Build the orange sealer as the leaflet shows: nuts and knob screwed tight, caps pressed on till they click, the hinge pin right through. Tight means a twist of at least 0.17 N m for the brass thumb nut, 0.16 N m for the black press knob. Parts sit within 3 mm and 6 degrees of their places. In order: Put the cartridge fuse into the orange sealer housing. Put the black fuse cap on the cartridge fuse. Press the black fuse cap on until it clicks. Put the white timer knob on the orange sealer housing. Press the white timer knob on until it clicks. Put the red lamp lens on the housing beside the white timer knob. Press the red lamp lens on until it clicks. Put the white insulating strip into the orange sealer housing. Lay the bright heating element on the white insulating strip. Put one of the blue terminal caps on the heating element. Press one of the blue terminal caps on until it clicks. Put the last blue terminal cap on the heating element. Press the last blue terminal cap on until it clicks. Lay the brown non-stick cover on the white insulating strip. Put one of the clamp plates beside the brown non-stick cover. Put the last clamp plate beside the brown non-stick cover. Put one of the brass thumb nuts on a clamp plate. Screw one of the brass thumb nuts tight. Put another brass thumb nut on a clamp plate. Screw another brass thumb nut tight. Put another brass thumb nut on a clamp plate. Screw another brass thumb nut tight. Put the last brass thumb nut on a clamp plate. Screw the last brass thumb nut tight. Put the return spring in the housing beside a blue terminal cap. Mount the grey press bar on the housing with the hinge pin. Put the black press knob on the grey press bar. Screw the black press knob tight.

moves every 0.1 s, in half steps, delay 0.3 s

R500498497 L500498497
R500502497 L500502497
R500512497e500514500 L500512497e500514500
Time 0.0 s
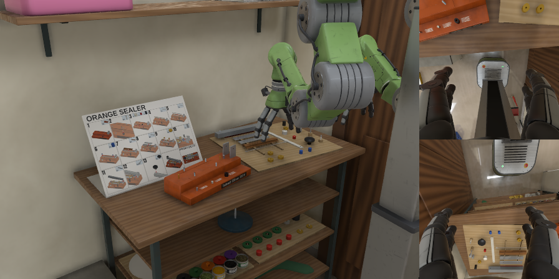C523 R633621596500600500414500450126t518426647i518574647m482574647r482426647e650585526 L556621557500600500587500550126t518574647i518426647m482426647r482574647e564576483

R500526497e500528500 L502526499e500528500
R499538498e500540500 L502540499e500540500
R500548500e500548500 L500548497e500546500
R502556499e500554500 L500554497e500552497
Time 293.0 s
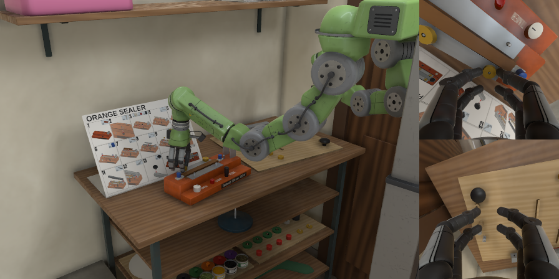C523 R617644659500600500407500464028t518478646i518522646m482522647r482478647e643606591 L471657569493600502477500403021t518518646i518481647m482483646r482518646e537618528

Lm500505500r500495500
Lr500495500
Lm500504500r500495500
Lm500505500r500495500
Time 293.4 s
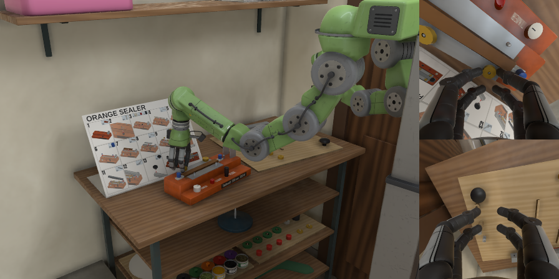C523 R617644659500600500407500464028t518478646i518522646m482522647r482478647e643606591 L471657569493600502477500403023t518519647i518481647m482487646r482513646e537618528

L502498499500502500500i500499500m500505500r500495500
Lm500505500
Lt500486495i500519493m500518491r500482491
Lt500473487i500537480m500534476r500465475
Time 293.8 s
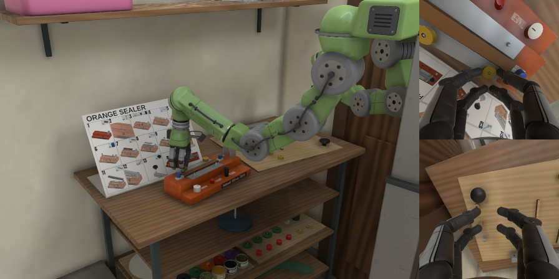C523 R617644659500600500407500464028t518478646i518522646m482522647r482478647e643606591 L471657569493600502477500403023t518519647i518481646m482492647r482508647e537618528

Lt500465479i500547467m500544461r500455460
L502498499i500546468m500542463r500457462
Lm500542464r500457463
Lt500467480
hold
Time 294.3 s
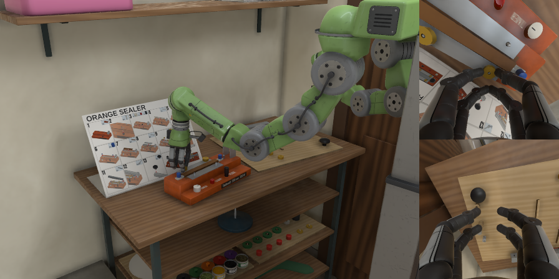C523 R617644659500600500407500464028t518478646i518522646m482522647r482478647e643606591 L471657569493600502476500403016t518515645i518483645m482496645r482505645e537618528

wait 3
L502498503500522500500
L504498505500542500500
L505498506500552500500
L505498506500550500500
L505498503500534500500
hold
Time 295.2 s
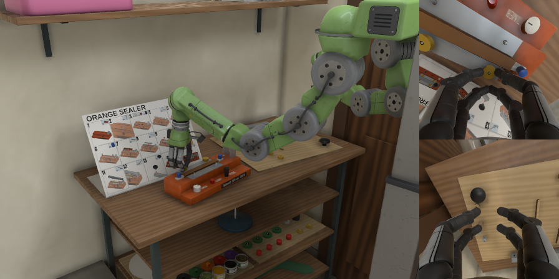C523 R617644659500600500407500464028t518478646i518522646m482522647r482478647e643606591 L471657569494600503463500407016t518515645i518483645m482496645r482505645e537618528

hold
hold
L504498502500522500500
L507498505500544500500
